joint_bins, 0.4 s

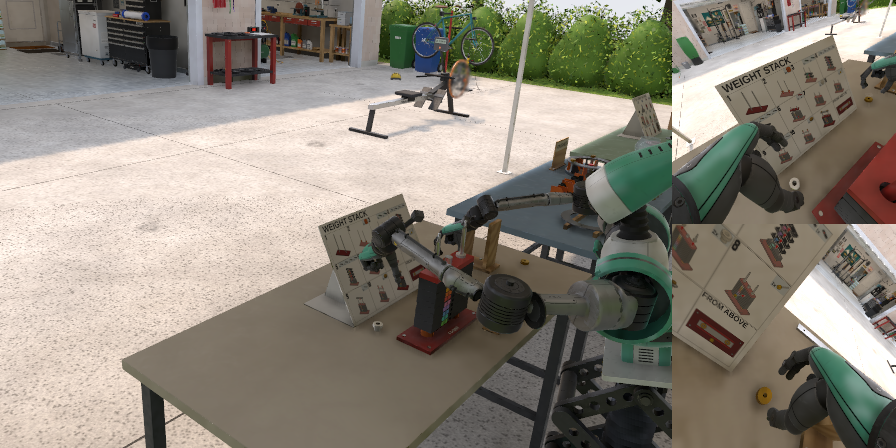R joints 105 70 -100 106 58 -61 60, 580 -334 70, 0 0 -100, 97 -24 0, 50, tips 15 14 124, 24 79 125, 6 80 126, -10 40 66, -22 39 60. L joints 105 43 -85 72 115 -62 0, 635 134 189, -23 -34 -91, -84 54 1, 69, tips 15 -5 125, 23 -89 126, 7 -89 125, -10 -40 66, -22 -39 60. Torso joints 187. Base. Camera 176 1552 907, 37 -85 -37, -91 -42 5

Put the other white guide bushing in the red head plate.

128 128 128 128 128 128 128 133 128 128 128 128 128 128 128 128 128 128 128 128 128 128 128 99 130 121 130 125 156 112 183 128 128 128 128 128 128 128 128 128 128 128 128 128 128 128 128 128 128 128
